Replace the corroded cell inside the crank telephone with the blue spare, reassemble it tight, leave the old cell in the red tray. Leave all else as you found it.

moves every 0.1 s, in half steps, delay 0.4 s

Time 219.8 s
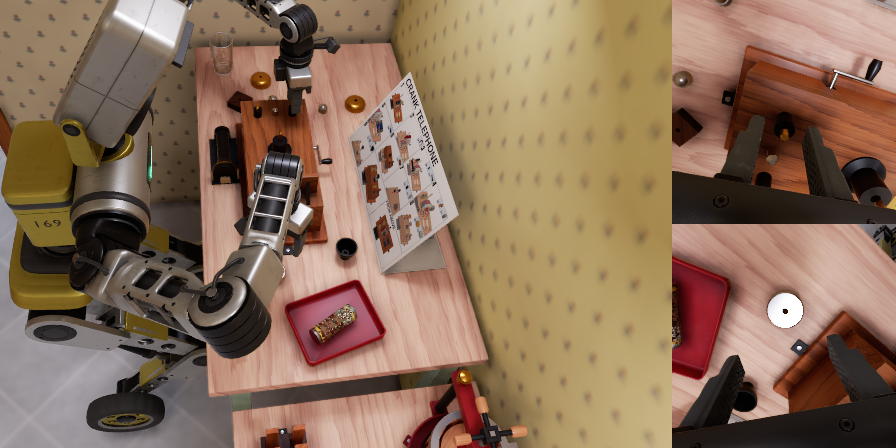C557 R497751397500600501413499550075e484684327 L501746489500600500525500403067e444694534

L569554564500484500500
L569560564500484500500e535520484
L567564564502486499500
L567564564502484499500
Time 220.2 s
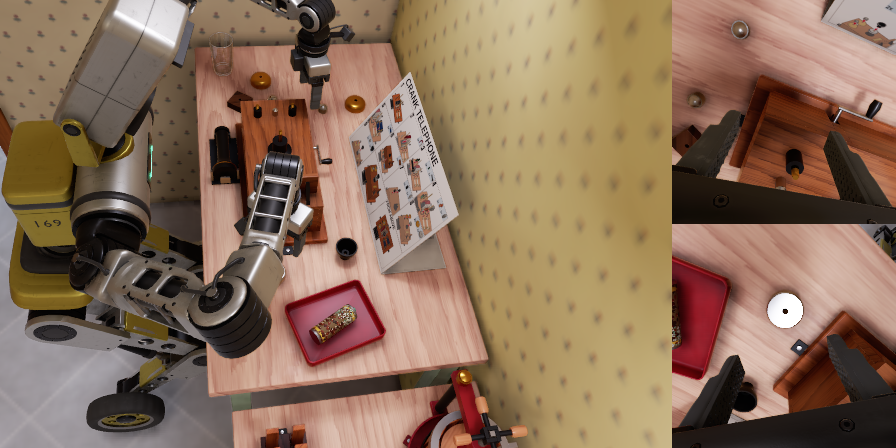C557 R497751398500600501413499550075e484684327 L512750500500600500533500406075e448697533

L567564563501484497500
L566562561501484497500
L557554553499488498500
L545540540499490498500
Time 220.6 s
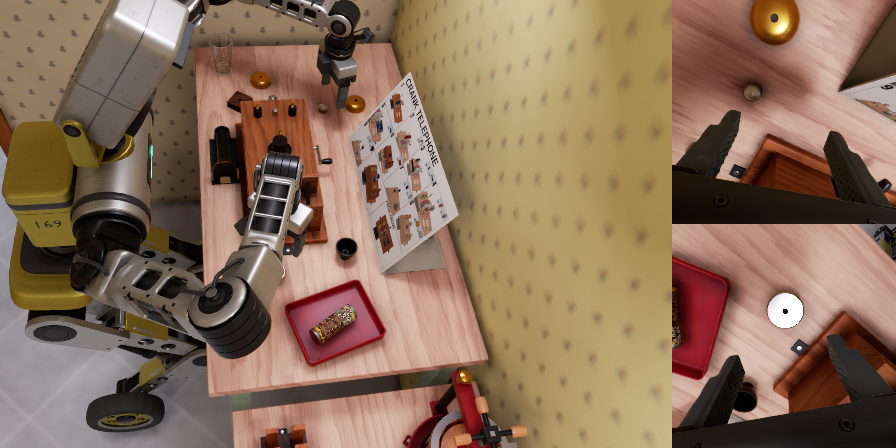C557 R497751398500600501413500550075e484685327 L527763514499600500544500410075e457703529

R500500500 L527524525
L511510509502498499500
hold
hold
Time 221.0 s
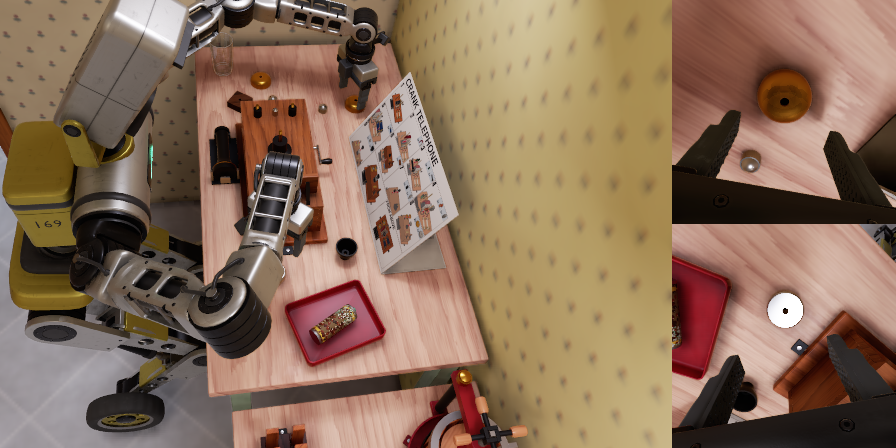C557 R497751398500600501413500550075e484685327 L538775526500600499553500415075e467712522

hold
L502512499
L502526499
L500532500
